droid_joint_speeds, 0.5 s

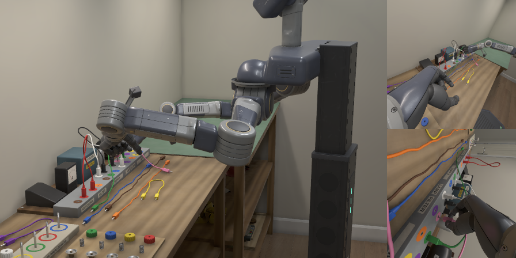R joints 27 61 -74 62 82 -34 -98, 700 -53 74, 80 4 -60, -9 99 -5, 0, tips 16 37 124, 16 57 125, 7 45 62, -10 43 56, -22 42 51. L joints 96 83 -76 74 135 -94 -21, 361 422 242, -24 -66 -71, -94 34 0, 14, tips 15 -26 124, 15 -67 125, 7 -44 74, -10 -40 66, -21 -39 59. Torso joints 590. Base. Camera -433 1779 681, 40 -89 -24, -91 -41 0

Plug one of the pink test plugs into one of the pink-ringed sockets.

[-0.04, 0.10, 0.00, -0.05, 0.00, -0.14, 0.12, 1.00, -0.005, -0.034, 0.024, -0.008, 0.032, 0.026, 0.000, 0.002, -0.002, 0.000, 0.000, 0.000, 0.000, 0.000, 0.000, 0.00, 0.00, 0.00, 0.00, 0.00, 0.00, 0.00, 0.86, 0.000, 0.000, 0.000, 0.000, 0.000, 0.000, 0.000, 0.000, 0.000, 0.000, 0.000, 0.000, 0.000, 0.000, 0.000, 0.000, 0.000, 0.000, 0.000]
